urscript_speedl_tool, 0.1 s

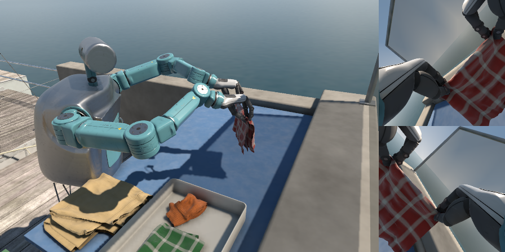R 213 455 951, 53 85 1, 83 -53 17, 0, tips 14 34 125, 21 48 125, 5 50 126. L 210 455 1125, 53 85 1, -84 52 14, 0, tips 15 -35 125, 22 -48 125, 5 -47 126. Base. Camera 752, -1 46 89, 100 3 0

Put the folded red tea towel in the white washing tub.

speedl(in_tool([0.000, 0.000, 0.000, 0.00, 0.00, 0.00]), a=5) # right
rq_move(255) # right
set_thumb([0.000, 0.000, 0.000]) # right
set_index([0.000, 0.000, 0.000]) # right
set_middle([0.000, 0.000, 0.000]) # right
speedl(in_tool([0.000, 0.000, 0.000, 0.00, 0.00, 0.00]), a=5) # left
rq_move(255) # left
set_thumb([0.000, 0.000, 0.000]) # left
set_index([0.000, 0.000, 0.000]) # left
set_middle([0.000, 0.000, 0.000]) # left
set_base([-0.008, -0.022, -0.07])
